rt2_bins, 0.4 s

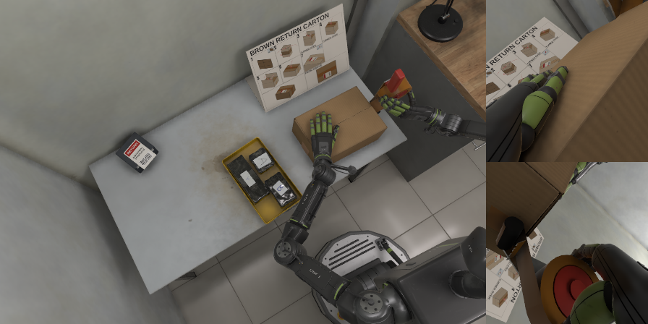R 613 -282 215, 100 3 7, -4 99 13, 96, tips 16 -8 124, 23 109 121, 4 110 123, -12 107 121, -28 107 101. L 608 -3 78, 36 -22 -90, -78 45 -43, 30, tips 56 -104 74, 27 -144 96, 4 -153 99, -18 -145 97, -40 -123 85. Base. Camera 259 424 1482, 28 -7 -96, -44 -90 -6

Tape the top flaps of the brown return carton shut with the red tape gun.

0 127 134 149 110 127 126 23 128 128 128 127 128 128 128 129 128 127 128 128 128 128 128 128 128 128 128 128 128 182 128 128 128 129 129 129 129 128 129 128 128 128 128 128 128 128 128 128
